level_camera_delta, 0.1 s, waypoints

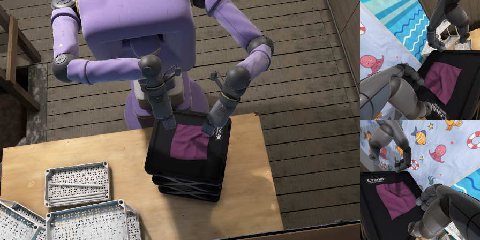R -118 1129 453, 1 100 0, 21 0 -98, 40, tips 17 12 106, 26 68 107, 7 68 107. L 33 1132 426, -2 100 0, 53 1 85, 40, tips 17 -13 105, 26 -68 106, 7 -68 106. Camera 1628, -7 93 36, 100 7 0

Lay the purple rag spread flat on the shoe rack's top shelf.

R498500500500500500499t500500500i500499500m500501500 L497501499500499500499t500500500i500500500m500500500
